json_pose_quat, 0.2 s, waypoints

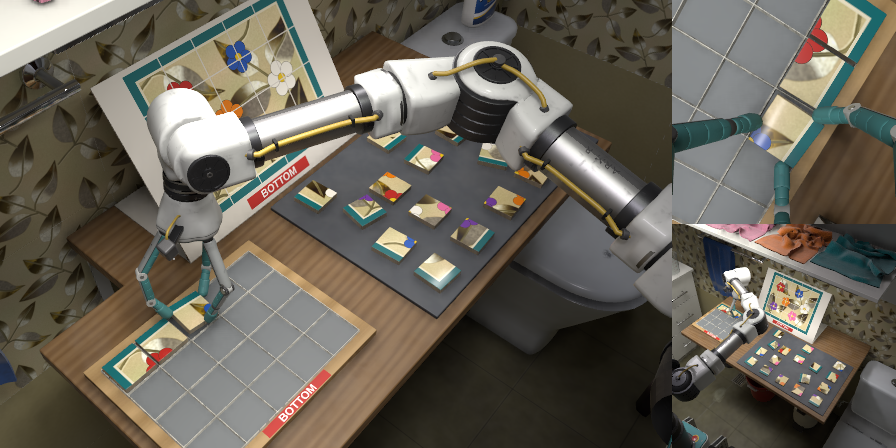R 692 4 35, -3 19 -98, 99 -10 -5, 53, tips 0 -29 199, 33 17 199, -28 14 199. Base. Camera 204 388 859, 36 -56 -74, -84 -55 1
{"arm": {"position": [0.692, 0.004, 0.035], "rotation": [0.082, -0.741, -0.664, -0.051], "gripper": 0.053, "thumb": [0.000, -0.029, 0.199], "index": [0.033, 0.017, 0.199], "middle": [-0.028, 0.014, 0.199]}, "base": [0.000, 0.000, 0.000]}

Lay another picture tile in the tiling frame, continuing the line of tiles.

{"arm": {"position": [0.692, 0.004, 0.028], "rotation": [0.074, -0.742, -0.664, -0.055], "gripper": 0.046, "thumb": [0.000, -0.031, 0.199], "index": [0.027, 0.015, 0.198], "middle": [-0.024, 0.013, 0.198]}}
